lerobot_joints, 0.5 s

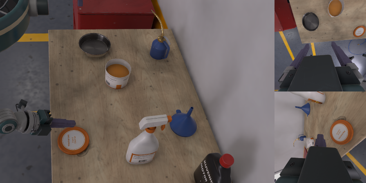R joints -32 35 -6 114 -164 19 -80, 323 -229 116, 81 22 -54, -51 -18 -84, 0. L joints 92 35 -73 86 91 -108 51, 381 170 354, 0 0 -100, 0 -100 0, 80. Torso joints 779. Camera 307 -770 991, 24 59 -77, 97 -20 16
{"right_j1.pos": -31.8, "right_j2.pos": 35.5, "right_j3.pos": -6.3, "right_j4.pos": 113.6, "right_j5.pos": -164.0, "right_j6.pos": 18.6, "right_j7.pos": -80.3, "right_grip.pos": 0, "left_j1.pos": 92.0, "left_j2.pos": 35.4, "left_j3.pos": -73.4, "left_j4.pos": 86.3, "left_j5.pos": 90.6, "left_j6.pos": -107.8, "left_j7.pos": 51.4, "left_grip.pos": 100, "t1.pos": 779.4}

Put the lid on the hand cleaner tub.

{"right_j1.pos": -32.7, "right_j2.pos": 28.6, "right_j3.pos": -4.4, "right_j4.pos": 109.4, "right_j5.pos": -162.7, "right_j6.pos": 13.3, "right_j7.pos": -84.8, "right_grip.pos": 0, "left_j1.pos": 92.1, "left_j2.pos": 35.4, "left_j3.pos": -73.4, "left_j4.pos": 86.3, "left_j5.pos": 90.7, "left_j6.pos": -107.9, "left_j7.pos": 51.4, "left_grip.pos": 100, "t1.pos": 778.3}
